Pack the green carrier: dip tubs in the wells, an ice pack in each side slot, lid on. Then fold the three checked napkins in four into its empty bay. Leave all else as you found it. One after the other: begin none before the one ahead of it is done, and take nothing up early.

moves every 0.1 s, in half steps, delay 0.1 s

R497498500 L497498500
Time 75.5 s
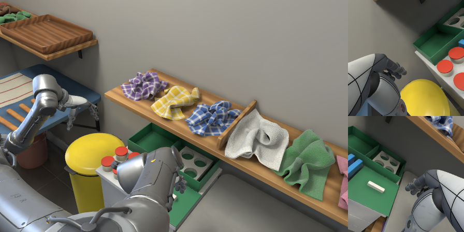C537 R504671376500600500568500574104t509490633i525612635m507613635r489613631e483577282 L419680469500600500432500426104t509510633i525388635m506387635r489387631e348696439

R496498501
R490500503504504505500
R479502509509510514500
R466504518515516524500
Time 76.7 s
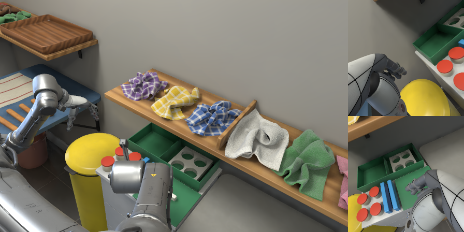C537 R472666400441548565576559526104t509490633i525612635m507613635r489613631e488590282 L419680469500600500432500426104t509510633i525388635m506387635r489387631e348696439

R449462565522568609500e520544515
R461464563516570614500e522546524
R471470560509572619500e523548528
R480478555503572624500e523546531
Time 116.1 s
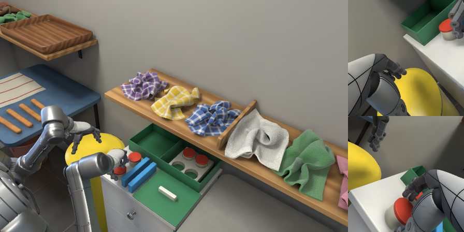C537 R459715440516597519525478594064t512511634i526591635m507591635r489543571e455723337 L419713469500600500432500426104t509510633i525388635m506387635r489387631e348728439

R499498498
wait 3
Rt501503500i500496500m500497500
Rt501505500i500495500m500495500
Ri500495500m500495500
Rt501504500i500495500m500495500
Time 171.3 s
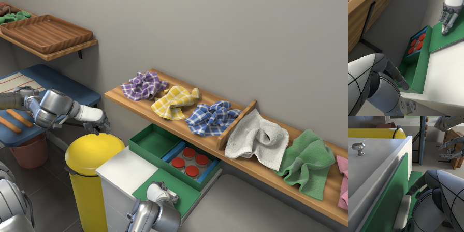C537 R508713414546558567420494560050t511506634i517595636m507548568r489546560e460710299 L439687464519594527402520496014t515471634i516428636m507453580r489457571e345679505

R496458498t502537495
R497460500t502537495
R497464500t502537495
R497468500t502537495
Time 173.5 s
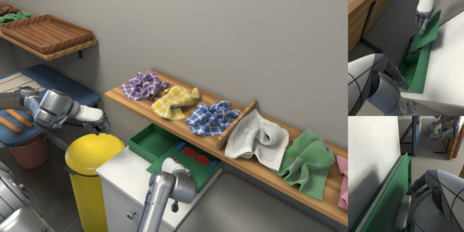C537 R523700436547558567421493561050t511506634i517595636m507548568r489546560e478704321 L439687464519594527402520496014t515471634i516428636m507453580r489457571e345680505

R527496552t502537495
R526498551t502537495
R528496550t502537495
R524496545t502537495
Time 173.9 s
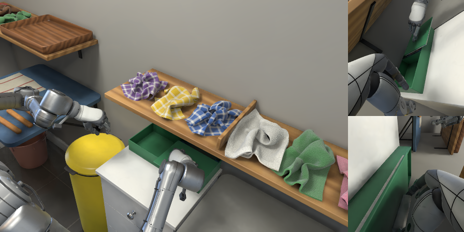C537 R530701447547558567421493561050t511506634i517595636m507548568r489546560e483702333 L439687464519594527402520496014t515471634i516428636m507453580r489457571e345680505

R520496538t502537495
R512500524t502537495 L497498500
R504504512t502537495
R500502503t502537495
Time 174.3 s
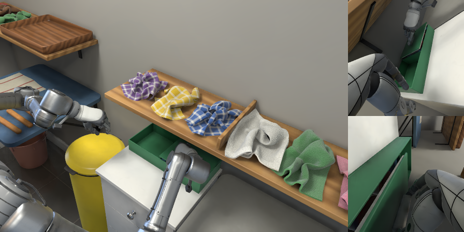C537 R533701453547558567421493561050t511506634i517595636m507548568r489546560e484700338 L439687465519594527402520496014t515471634i516428636m507453580r489457571e345679505

Rt502537495
Rt502537495
Rt502537495
Rt502537495
R497498500t503537495
Rt503537495
R497502500t503537495
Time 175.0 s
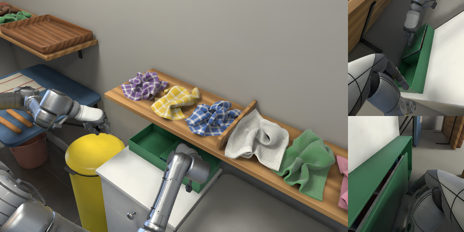C537 R533702453547558567421493561050t511506634i517595636m507548568r489546560e484700338 L439687464519594527402520496014t515471634i516428636m507453580r489457571e345679505

R497504500t503537495
R497504500t503537495
R497504500t503537495
R497504500t503537495
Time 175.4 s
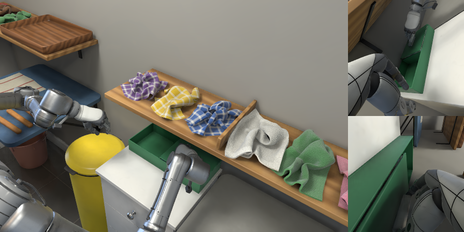C537 R533703453547558567421493561050t511506634i517595636m507548568r489546560e484701338 L439687464519594527402520496014t515471634i516428636m507453580r489457571e345679505

R497502500t503537495
R497504500t503537495
R497504500500500500500t503537495
Rt503537495
Rt503537495
Rt503537495
Rt503537495
Rt503537495
Rt503537495
R499502498t503537495
R497500500t503537495
R497498500t503537495
R496498498t503537495
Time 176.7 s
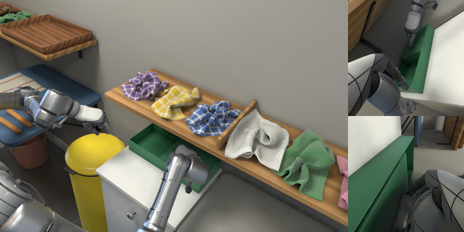C537 R533703453547557567421493561050t511506634i517595636m507548568r489546560e484701338 L439687465519594527402520496014t515471634i516428636m507453580r489457571e345680505

R496498495t503537495
R496500495t503537495
R495502497t503537495
R496500498t503537495
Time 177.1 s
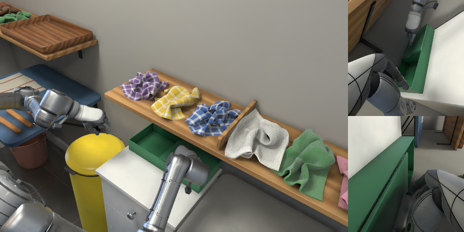C537 R533704452547558567421493561050t511506634i517595636m507548568r489546560e483701337 L439687464519594527402520496014t515471634i516428636m507453580r489457571e345679505

R497500500t503537495
Rt503537495
Rt503537495
Rt503537495
Rt503537495
Rt503537495
Rt503537495
Rt503537495
R499500498t503537495
Rt503537495
R497502500t503537495
R497504500t503537495
R497506500t503537495
Rt503537495
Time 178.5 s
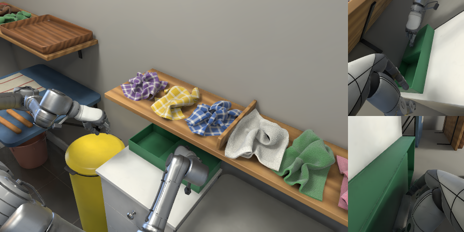C537 R532704452548557567421494561050t511506634i516595635m507548568r489546560e483702337 L439687464519594527402520496014t515471634i516428636m507453580r489457571e345679505

R498508501t503537495
Rt503537495
Rt503537495
R500510500t503537495
Rt503537495
Rt503537495
Rt503537495
Rt503537495
Rt503537495
R498508501t502537495
R497504500t502537495
R497502500t502537495
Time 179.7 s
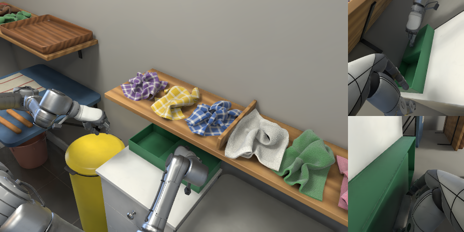C537 R532704452548557567421494561050t511506634i516595635m507548568r489546560e483702337 L439687464519594527402520496014t515471634i516428636m507453580r489457571e345680505

R498498501t502537495
Rt502537495
R499498498t503537495
R499496498t503537495
Rt502537495
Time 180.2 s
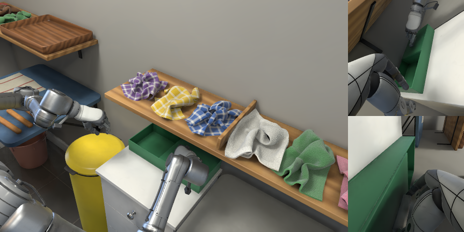C537 R532704452547558567421494561050t511506634i517595636m507548568r489546560e483701337 L439687465519594527402520496014t515471634i516428636m507453580r489457571e345679505

Rt502537495
R497498500t502537495
Rt501528497i501472497
Rt500510500i500491500
Rt500499500i500501500
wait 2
Rt500500501i500501500
Rt500498500i500502500
Rt499494499i500507500m500499503r500499503
Rt499493499i500507500m500499507r500498506
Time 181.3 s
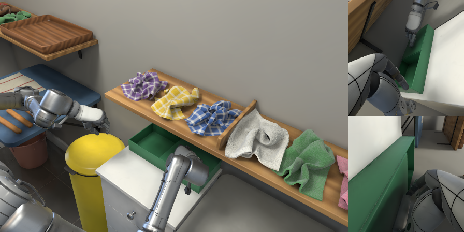C537 R533704452547558567421493561055t511502634i517599635m507548568r489546560e483702337 L439687464519594527402520496014t515471634i516428636m507453580r489457571e345679505

Rt499496500i499504500m500498508r500497507
Rm500500507r500499506
Ri500499500m500500505r500500505
Rr500500503
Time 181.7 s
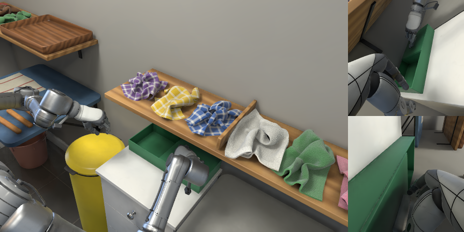C537 R533704452547558567421493561063t510497634i516605635m507547578r489544569e483702337 L439687464519594527402520496014t515471634i516428636m507453580r489457571e345679505

hold
Rm500500501
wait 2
R496486498
R491472492
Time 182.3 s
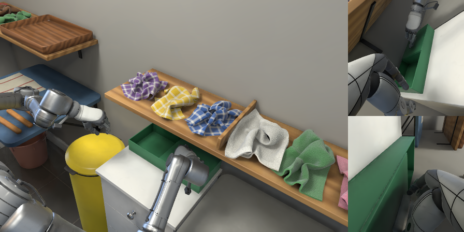C537 R532702452547558567421493561062t510497634i516604635m507547580r489543571e483701337 L439687464519594527402520496014t515471634i516428636m507453580r489457571e345679505

R474462472495504504500e500498484
R459462450491508505500e496502467
R450468435488510507500e492502452
R446476431488510510500e491502448
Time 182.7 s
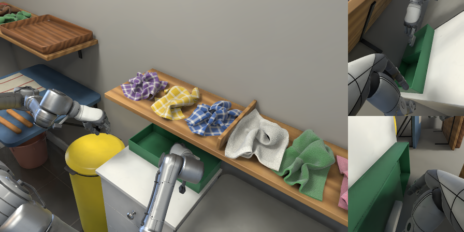C537 R525696443548563561425494565062t510497634i516604635m507547580r489543571e483701330 L439687464519594527402520496014t515471634i516428636m507453580r489457571e345679505

R444482432486510511500e491500451
R447484438486512511500e491500458
R456486453490516516500
R469488468491522520500
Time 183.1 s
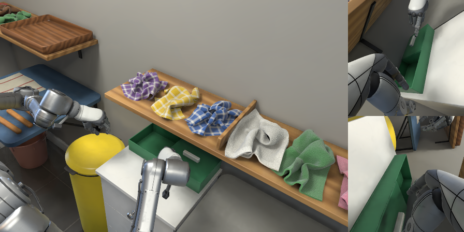C537 R514693429547573550433492574062t510497634i516604635m507547580r489543571e480702321 L439687464519594527402520496014t515471634i516428636m507453580r489457571e345679505

R475490479492524522500
R475490482492524522500
R476490481492524522500
R476490481494526521500
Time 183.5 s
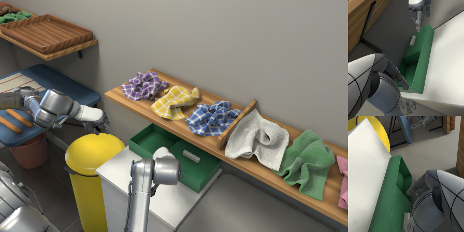C537 R510692425543582538448488584062t510497634i516604635m507547580r489543571e479703320 L439687465519594527402520496014t515471634i516428636m507453580r489457571e345679505

R476490481495526522500
R478490482495524522500
R478490482494524521500e499506514
R476490481492524522500e499504514
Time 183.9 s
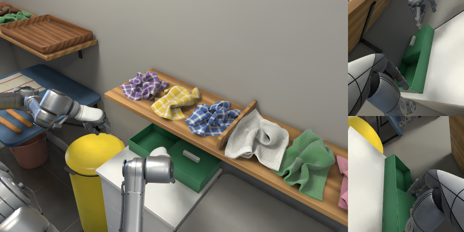C537 R505691421535589528466484593062t510497634i516604635m507547580r489543571e478704321 L439687464519594527402520496014t515471634i516428636m507453580r489457571e345679505

R478490482492524522500
R478490482494524521500
R479492484494522518500
R482492484495518517500
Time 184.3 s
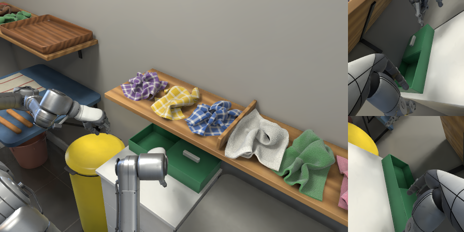C537 R500689417525595518486485598062t510497634i516604635m507547580r489543571e478705323 L439687464519594527402520496014t515471634i516428636m507453580r489457571e345679505

R488494489497512513500
R492496494496508508500
R495496497
hold
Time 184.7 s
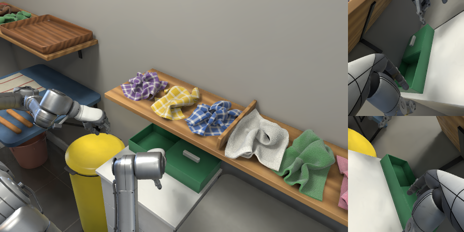C537 R499689415520597515493487599062t510497634i516604635m507547580r489543571e479704323 L439687464519594527402520496014t515471634i516428636m507453580r489457571e345679505

hold
hold
B498497500
B494488500
B488475500
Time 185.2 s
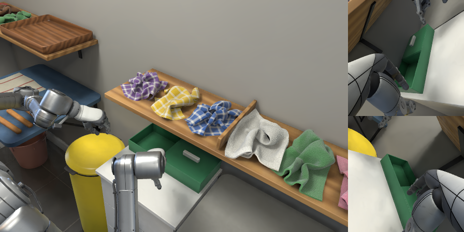C537 R499689414520597514493487599062t510497634i516604635m507547580r489543571e479704321 L439688464519594527402520496014t515471634i516428636m507453580r489457571e346679503

B482462501
B477452501
B474446501
B473445500
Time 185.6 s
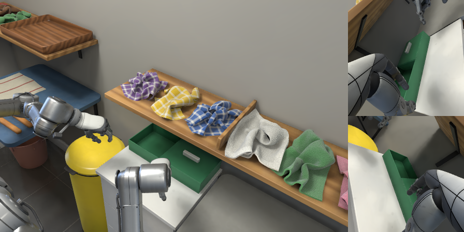C537 R507689394520597515493487599062t510497634i516604635m507547580r489543571e487704302 L447687443519594527402520496014t515471634i516428636m507453580r489457571e353679484

B475448500
B478454501
B482464501
B488476500
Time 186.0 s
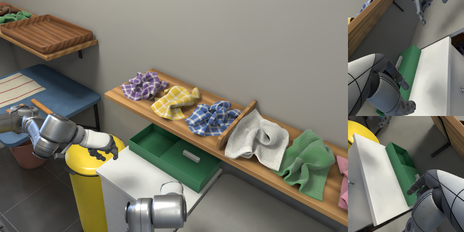C537 R515689375520597515493486599062t510497634i516604635m507547580r489543571e495704283 L455687424518594528402520496014t515471634i516428636m507453580r489457571e361679463

B495489500
hold
hold
hold
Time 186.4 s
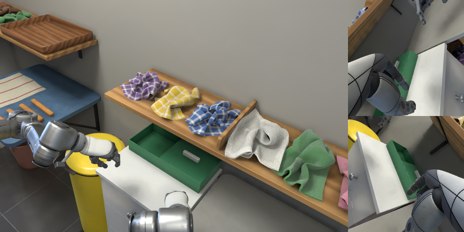C537 R516689371520597515493487599062t510497634i516604635m507547580r489543571e497704280 L456688421518594527402520496014t515471634i516428636m507453580r489457571e361679461

hold
hold
R497494500 L497496500
R497486503e501488504 L497488503e497488500
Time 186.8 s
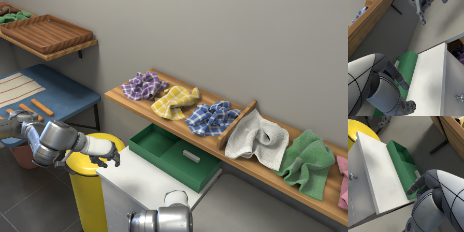C537 R516689371520597515493486599062t510497634i516604635m507547580r489543571e497704280 L456687420518594527402520496014t515471634i516428636m507453580r489457571e362679461

R498476501e500478503 L497478503e497478500
R497468500e498470501 L497468500e497470500
R496462498e500464500 L497462497e500464500
R497454500e503456503 L499452498e501456502
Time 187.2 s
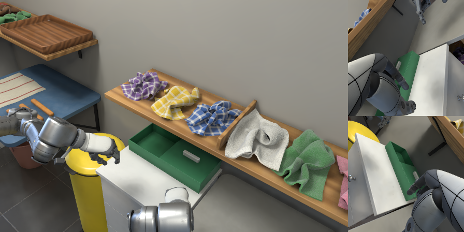C537 R516684371520597515493487599062t510497634i516604635m507547580r489543571e497698280 L456682421518594527402520496014t515471634i516428636m507453580r489457571e362673461

R499446498e507452505 L497446500e504452502
R499446498e507452505 L497448500e503452503
R497454500e503456503 L497454500e500456500
R497458500e498458501 L498458501e499458498
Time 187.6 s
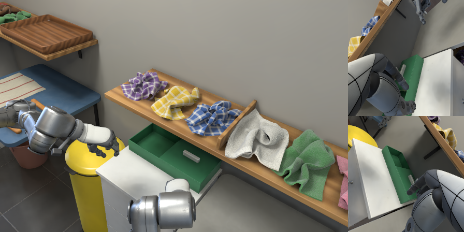C537 R516673371520597515492487599062t510497634i516604635m507547580r489543571e498688280 L456672420518594527402520496014t515471634i516428636m507453580r489457571e363663461

R497454500e500456503 L497454500e500456500
R497452500e503456503 L497452500e500456500
R499456498e501458502 L497456500e500458500
R499460498e498460501 L497460500e499460498
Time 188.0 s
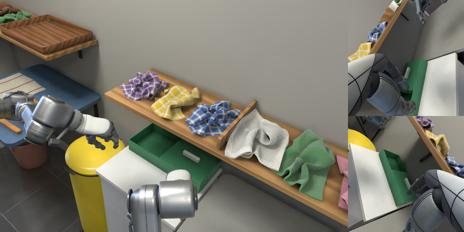C537 R516664371520597515493487599062t510497634i516604635m507547580r489543571e498679280 L456662421518594527402520496014t515471634i516428636m507453580r489457571e363654461

R497456500e500458503 L497458500e500458500
R497456500e500458503 L499456498e500458500
R497454500e501456502 L497454500e500456500
R497456500e498458501 L497456500e499458498
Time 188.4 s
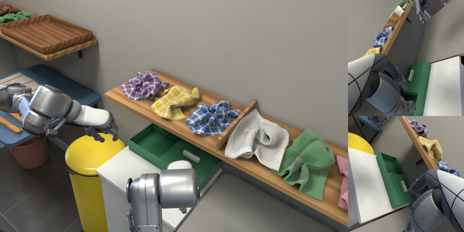C537 R516654371520597515493487599062t510497634i516604635m507547580r489543571e498670280 L456652421518594527402520496014t515471634i516428636m507453580r489457571e363645461

R497454500e500456503 L497456500e500456500
R497454500e501456502 L497454500e500456500
R499456498e501458502 L497456500e500456500
R497458500e500460503 L499458498e500458500
